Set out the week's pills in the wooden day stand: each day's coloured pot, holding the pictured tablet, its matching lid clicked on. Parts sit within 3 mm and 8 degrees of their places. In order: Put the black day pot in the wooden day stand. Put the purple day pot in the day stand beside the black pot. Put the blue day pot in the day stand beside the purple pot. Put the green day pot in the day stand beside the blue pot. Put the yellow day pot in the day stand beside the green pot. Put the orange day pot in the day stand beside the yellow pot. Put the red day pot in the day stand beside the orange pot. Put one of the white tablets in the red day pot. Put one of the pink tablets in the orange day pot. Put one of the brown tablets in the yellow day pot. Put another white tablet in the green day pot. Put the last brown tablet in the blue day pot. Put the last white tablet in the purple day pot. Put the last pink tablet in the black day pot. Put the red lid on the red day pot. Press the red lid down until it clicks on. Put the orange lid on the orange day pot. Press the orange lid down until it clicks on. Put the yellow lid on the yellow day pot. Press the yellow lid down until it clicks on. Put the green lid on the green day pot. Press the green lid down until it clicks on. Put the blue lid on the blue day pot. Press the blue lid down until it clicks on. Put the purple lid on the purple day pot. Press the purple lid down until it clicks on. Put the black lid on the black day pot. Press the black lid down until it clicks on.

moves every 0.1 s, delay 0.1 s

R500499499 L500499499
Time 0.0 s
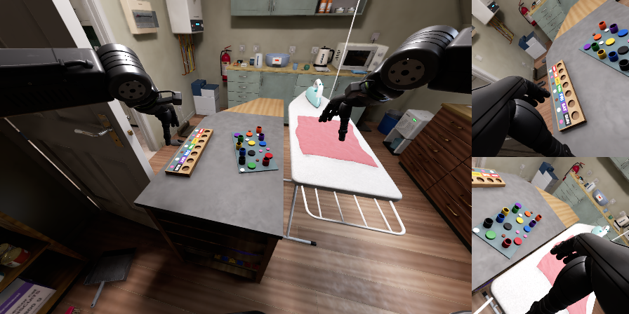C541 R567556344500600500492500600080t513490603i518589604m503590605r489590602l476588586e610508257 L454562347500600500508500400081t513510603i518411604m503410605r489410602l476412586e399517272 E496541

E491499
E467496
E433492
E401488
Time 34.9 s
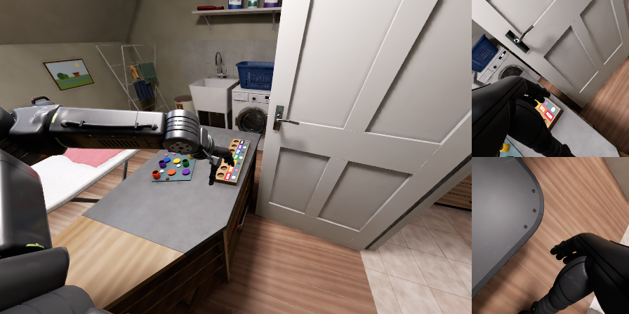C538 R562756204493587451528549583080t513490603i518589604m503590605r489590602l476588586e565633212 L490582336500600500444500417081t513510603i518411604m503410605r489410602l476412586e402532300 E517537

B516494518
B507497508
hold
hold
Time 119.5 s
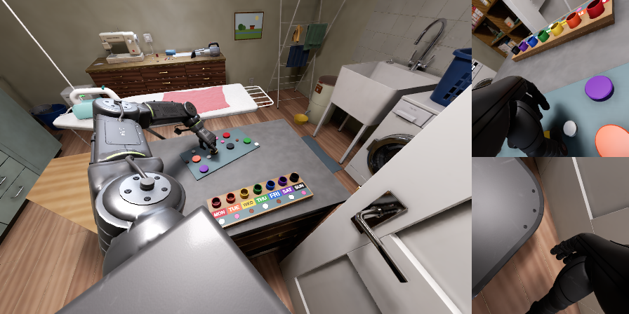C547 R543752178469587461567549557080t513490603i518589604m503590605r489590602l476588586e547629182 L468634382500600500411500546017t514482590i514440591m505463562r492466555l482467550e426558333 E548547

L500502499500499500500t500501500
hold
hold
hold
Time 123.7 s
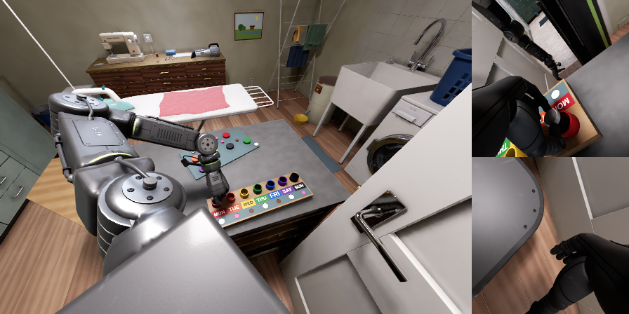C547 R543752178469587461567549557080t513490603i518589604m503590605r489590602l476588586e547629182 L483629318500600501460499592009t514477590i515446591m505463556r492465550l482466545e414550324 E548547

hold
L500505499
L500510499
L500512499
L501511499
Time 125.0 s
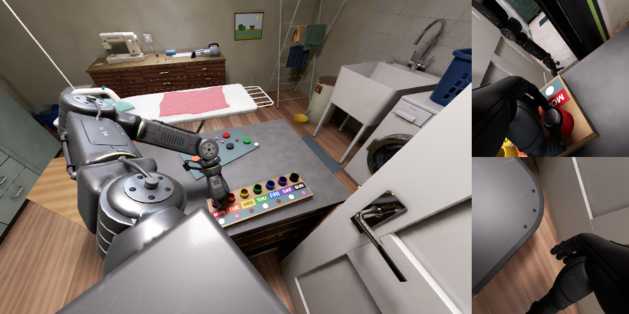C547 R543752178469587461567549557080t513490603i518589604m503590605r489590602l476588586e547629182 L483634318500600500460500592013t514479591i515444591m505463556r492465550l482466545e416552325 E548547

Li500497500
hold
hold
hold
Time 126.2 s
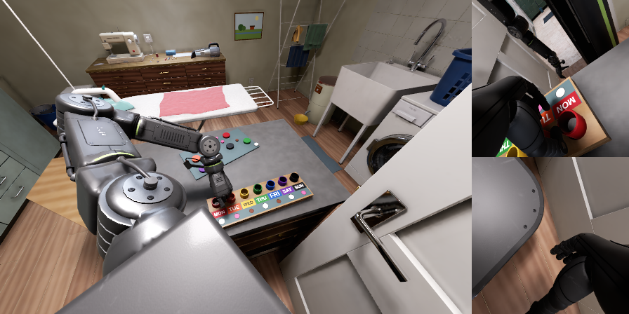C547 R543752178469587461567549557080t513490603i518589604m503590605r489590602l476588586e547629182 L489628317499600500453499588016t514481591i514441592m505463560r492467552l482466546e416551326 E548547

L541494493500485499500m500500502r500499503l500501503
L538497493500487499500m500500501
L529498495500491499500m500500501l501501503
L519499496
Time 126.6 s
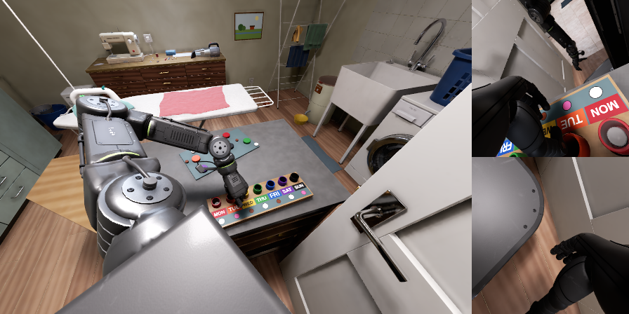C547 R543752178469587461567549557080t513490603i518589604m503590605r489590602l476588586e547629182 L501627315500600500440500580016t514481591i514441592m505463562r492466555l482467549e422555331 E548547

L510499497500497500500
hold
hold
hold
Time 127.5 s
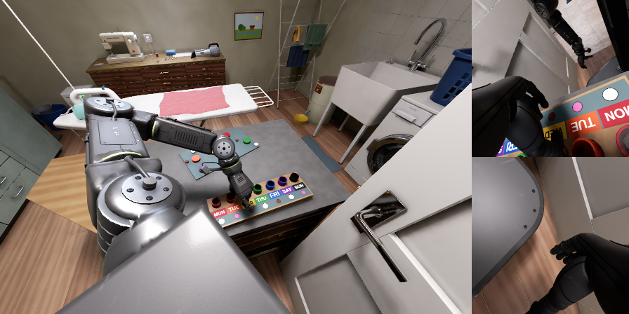C547 R543752178469587461567549557080t513490603i518589604m503590605r489590602l476588586e547629182 L502625315499600501438499579030t513490593i513431594m505463562r492466555l482467550e422555331 E548547

L480498507502500502500t500516512i500484511
L479499507502500502500t502513508
L479499507502500502500t500507502
L480500507502500502500
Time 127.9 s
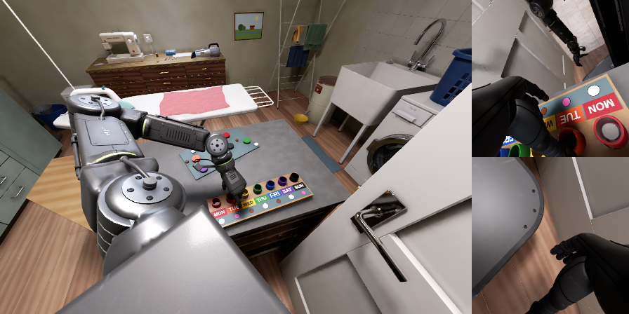C547 R543752178469587461567549557080t513490603i518589604m503590605r489590602l476588586e547629182 L495625318497600504438495578055t514507604i513415605m505463562r492466555l482467550e417552327 E548547

L480500507502500502500e487495487
Re500500500 L480500508502500502500
L479499508502500501500
L479499507502500502500
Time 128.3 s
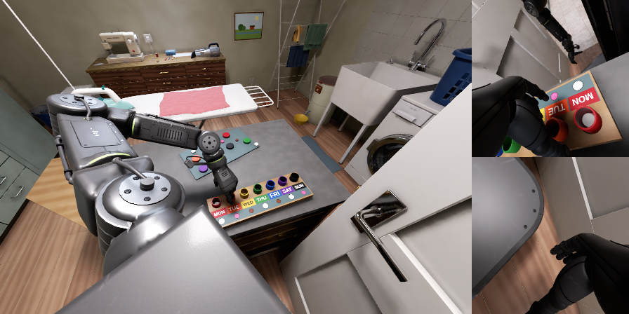C547 R543752178469587461567549557080t513490603i518589604m503590605r489590602l476588586e547629182 L487625321495600506438492578055t513507604i513415605m505463562r492466555l482467550e413550322 E548547

L479499507502500502500
L480500507503500502500
L480501507
L481503507502500502500
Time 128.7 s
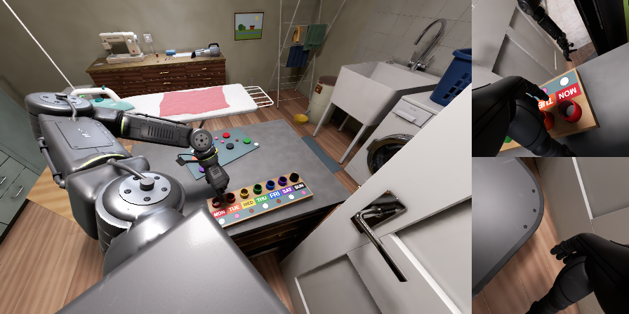C547 R543752178469587461567549557080t513490603i518589604m503590605r489590602l476588586e547629182 L481625324494599509438489578055t513507604i513415605m505463562r492466555l482467550e409547318 E548547

L484504506502500502500
L488507504502500502500
L494513502
L498519500
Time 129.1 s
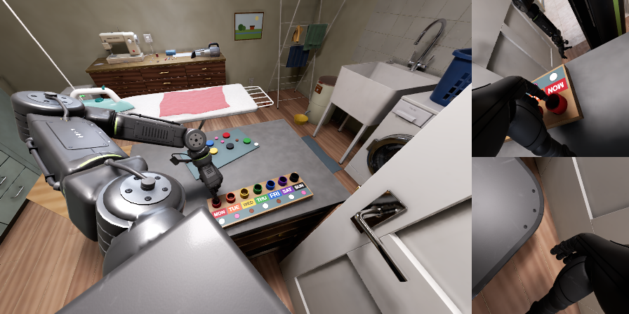C547 R543752178469587461567549557080t513490603i518589604m503590605r489590602l476588586e547629182 L476629326492599510438487578055t513507604i513415605m505463562r492466555l482467550e408546317 E548547

L500520499
L500517499
L500513499
L500509499
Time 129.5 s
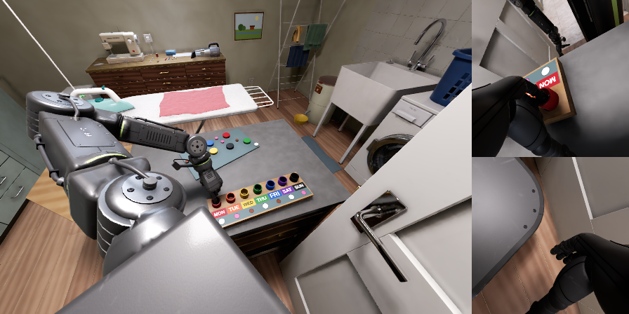C547 R543752178469587461567549557080t513490603i518589604m503590605r489590602l476588586e547629182 L476634326492599510439487578055t513507604i513415605m505463562r492466555l482467550e410547319 E548547

hold
L500502500
L499501500
hold
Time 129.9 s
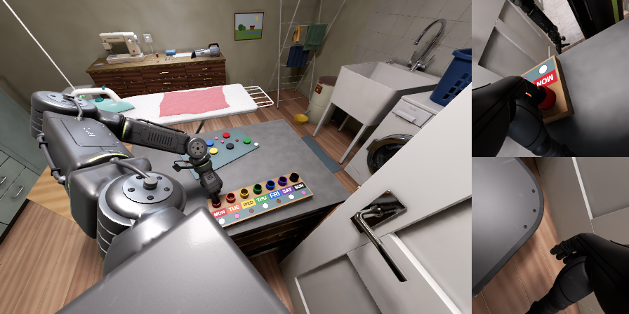C547 R543752178469587461567549557080t513490603i518589604m503590605r489590602l476588586e547629182 L476635326492599510438487578056t513507604i513414605m505463562r492466555l482467550e411548320 E548547

L499498500
L500493500
L500487500
L501482499
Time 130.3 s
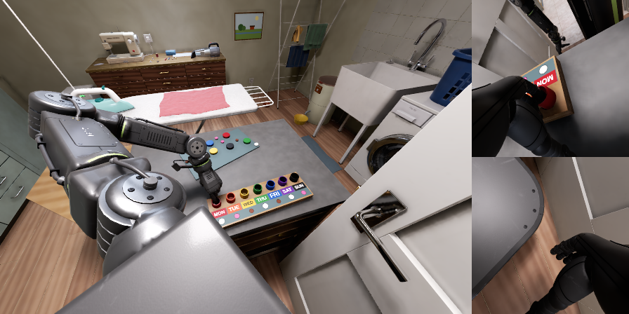C547 R543752178469587461567549557080t513490603i518589604m503590605r489590602l476588586e547629182 L476633326492599510438487578055t513507604i513414605m505463562r492466555l482467550e410547318 E548547

L500479499e493497490
L501478499
L505483499499499499500
L511490498497497498500
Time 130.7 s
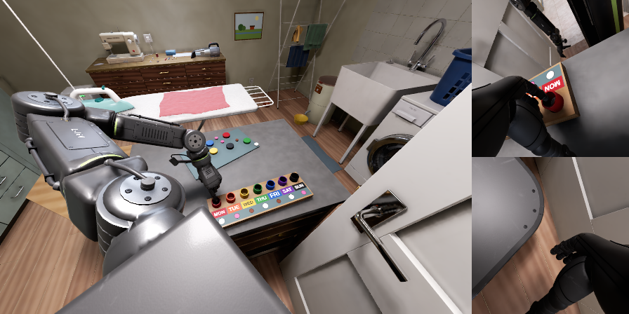C547 R543752178469587461567549557080t513490603i518589604m503590605r489590602l476588586e548629182 L476626326492599511438487577055t513507604i513414605m505463562r492466555l482467550e408546316 E548547

L522495497496493497500
L533497497496489496500
L544498496496485496500
L550499495496482495500
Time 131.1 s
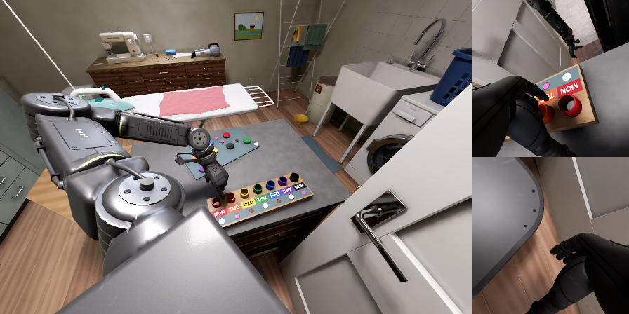C547 R543752178469587461567549557080t513490603i518589604m503590605r489590602l476588586e548629182 L486625325495600505429493570055t513507604i513414605m505463562r492466555l482467550e411548320 E548547

L549499494496482495500
L544499494497483495500
L534499495498488496500
L524499496499492497500
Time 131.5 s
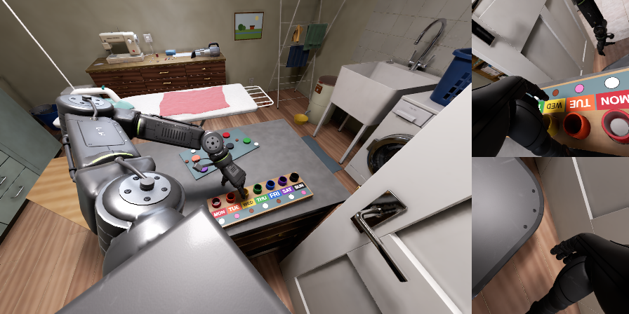C547 R543752178469587461567549557080t513490603i518589604m503590605r489590602l476588586e548629182 L503625323499600500416499554055t513507604i513414605m505463562r492466555l482467550e417552327 E548547

L513500498
hold
hold
L500499499
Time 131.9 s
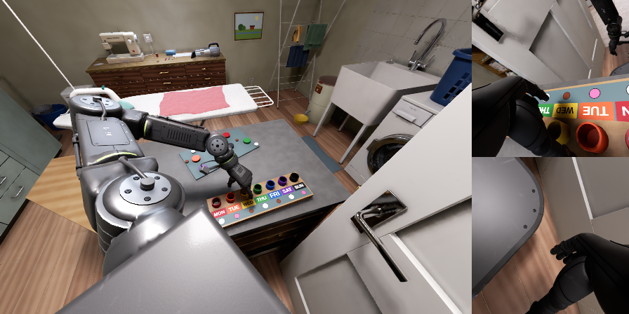C547 R543752178469587461567549557080t513490603i518589604m503590605r489590602l476588586e548629182 L505625323500600500415500552055t513507604i513415605m505463562r492466555l482467550e419553328 E548547

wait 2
L499500503500499500500t500495499i500506498
L497500509500498501500t500490495i500514489
L495500519500495501500t500487489i500514487
L492499530500493500500t500488487i500510489
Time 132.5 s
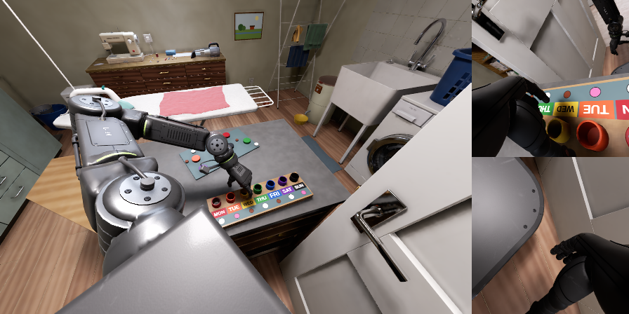C547 R543752178469587461567549557080t513490603i518589604m503590605r489590602l476588586e548629182 L504625325500600500414500551041t513499602i513427599m505463562r492466555l482467550e418553328 E548547

L489499542500489500500t501489491i501510496
L487499552501485500500t501490496i501509499
L485500558501482500500i501505500
L484500561501479500500i500503500
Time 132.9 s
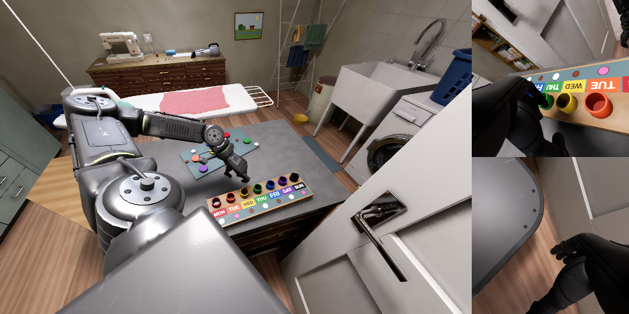C547 R543752178469587461567549557080t513490603i518589604m503590605r489590602l476588586e548629182 L501625340500600500408500538022t514485591i514438592m505463562r492466555l482467550e417552327 E548547

L483499561501478500500
L484499560501477500500
L485499558501477500500t500498500
L485499557501477501500t499501499i500502499
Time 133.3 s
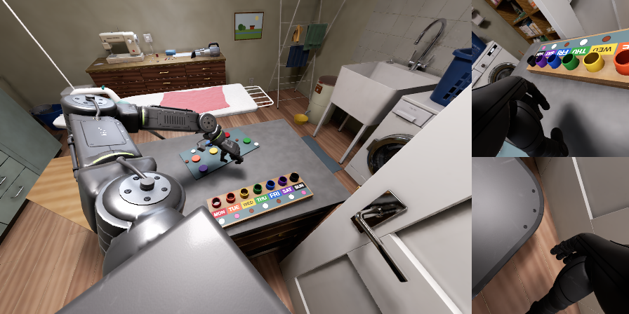C547 R543752178469587461567549557080t513490603i518589604m503590605r489590602l476588586e548629182 L495625362500600499401501513018t514483591i514440592m505463562r492466555l482467550e418552327 E548547

L485499557501477501500t500499499i501504499m500500498r500500498l500500498
L485499558501477501500t500501500i500501500m500500501r500501500l500500499
L485500560501477500500t501499500i500498500m500500501r500500501l500500501
L485501561501478500500t500499500m500500501l500500501
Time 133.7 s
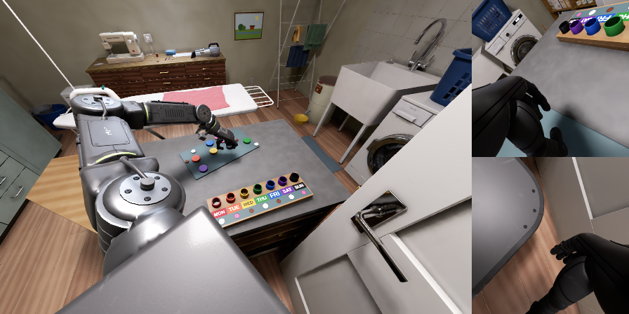C547 R543752178469587461567549557080t513490603i518589604m503590605r489590602l476588586e548629182 L489625385500600499402500482017t514482590i514442591m505464562r492466555l482467549e422554330 E548547

L485506560501479500500t500499500
L485511557501481500500
L488517547501484501500e528513516
L491521535501487501500
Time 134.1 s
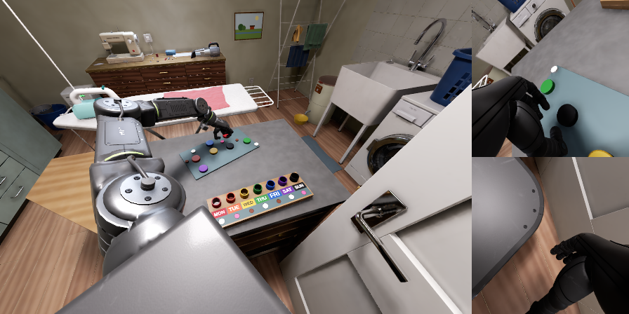C547 R543752178469587461566549557080t513490603i518589604m503590605r489590602l476588586e548629182 L484629405501600499408500460017t514481590i514440591m505463563r492466556l482467550e430560336 E548547

L494519521502491501500
L497515511
L499509503
L500504500501499500500
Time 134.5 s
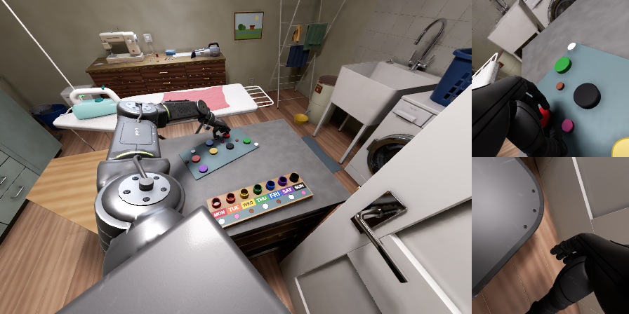C547 R543752178469587461566549557080t513490603i518589604m503590605r489590602l476588586e547629182 L482635411500600500412500453017t514481590i514440591m505463563r492466556l482467550e435563338 E548547

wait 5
L500498499
hold
hold
hold
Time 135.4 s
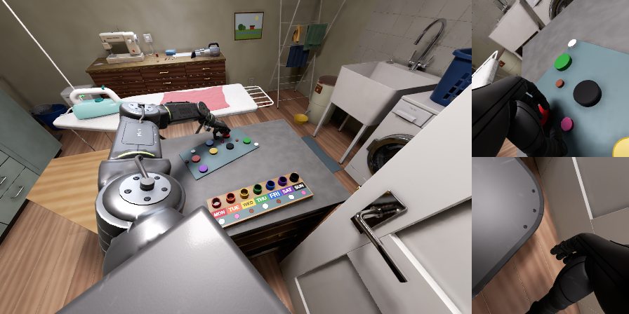C547 R543752178469587461567549557080t513490603i518589604m503590605r489590602l476588586e547629182 L482635411500600500412500452017t514481590i514440591m505463563r492466556l482467550e435563338 E548547

L500505497
L501512496
L501517496
L501519498
L500516498
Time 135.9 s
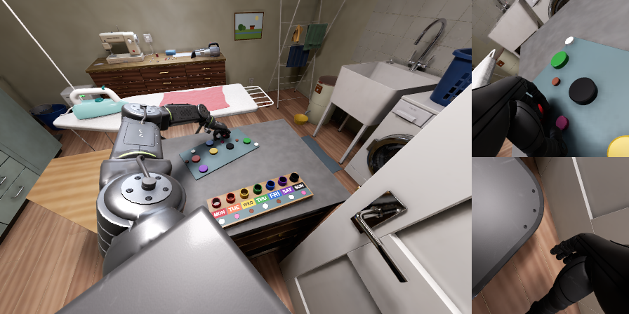C547 R543752178469587461567549557080t513490603i518589604m503590605r489590602l476588586e547629182 L482639410500600500412500453017t514481590i514440591m505463563r492466556l482467550e437565339 E548547

L500512499
L500507499
L500503499t500497500i500502500
L500501499t500495500i500505500
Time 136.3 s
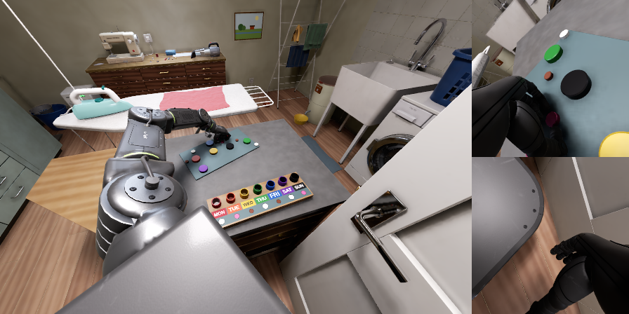C547 R543752178469587461567549557080t513490603i518589604m503590605r489590602l476588586e547629182 L482644410500600500412500453017t514481590i514440591m505463563r492466556l482467550e438567339 E548547

L500501499
Li500505500
Li500505500
Lt500499500
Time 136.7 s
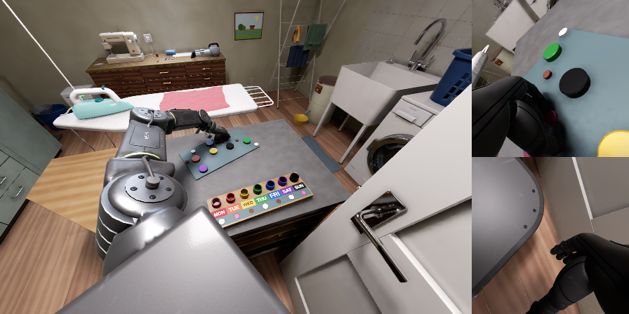C547 R543752178469587461567549557080t513490603i518589604m503590605r489590602l476588586e547629182 L482644410500600500412500452009t514476590i515445591m505464562r492466556l482467550e439567339 E548547

Lt500502500i500501500
Lt500499499i500502499m500500499r500500498l500500499
Lm500500497l500500498
L500498499t501496499i501503499r500500497
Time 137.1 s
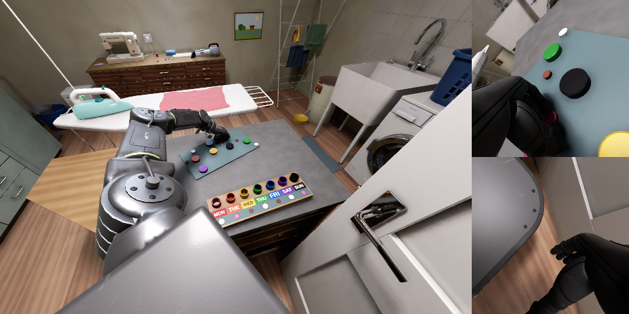C547 R543752178469587461567549557080t513490603i518589604m503590605r489590602l476588586e547629182 L482644410500600500412500452008t514476590i515447591m505464561r492466554l482467549e439567339 E548547

L500494498500501500500m500500497l500500498
L500489497500502500500m500500497r500500498l500500498
L501479493500504500500t500497499i500503499r500500498
L502470486500507500500m500500498r500500498l500499498
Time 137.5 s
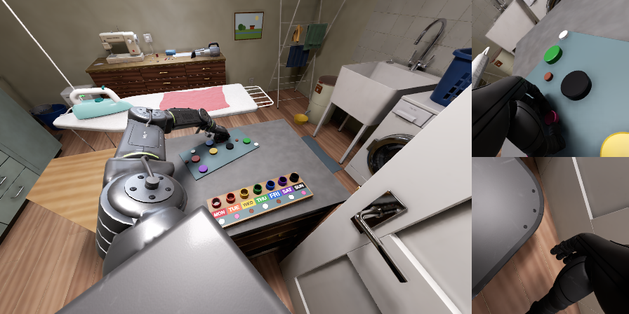C547 R543752178469587461567549557080t513490603i518589604m503590605r489590602l476588586e547629182 L482641410500600500411500454008t515476590i515448591m505463557r492466552l482467547e437566339 E548547

L505464471500513500500
L506465457500517500500
L508473445499520500500m500499499r499499499
L509483438499522500500
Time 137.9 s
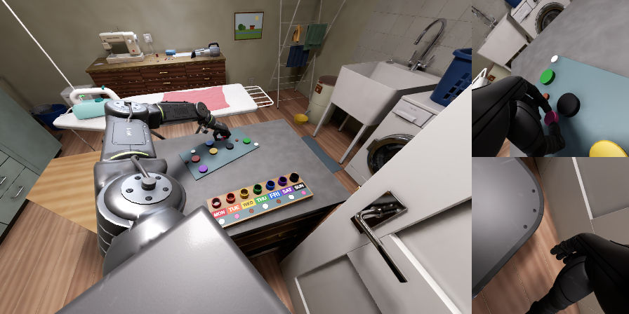C547 R543752178469587461567549557080t513490603i518589604m503590605r489590602l476588586e547629182 L484630397500600501404500471007t514475590i515448591m505463556r492466550l482466545e427558334 E548547

L510492436499524500500
L510497437499525500500
L510499438499525500500
L510499439499524500500
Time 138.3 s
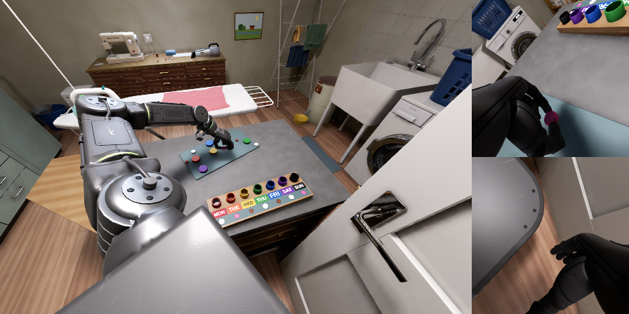C547 R543752178469587461567549557080t513490603i518589604m503590605r489590602l476588586e547629182 L488628376499600501400499499008t514475590i515448591m505463556r491465550l482466545e419553329 E548547

L509499439499524500500
L509500439499524500500e490498491
Re501500499 L510500437499524499500
L510500436498524499500
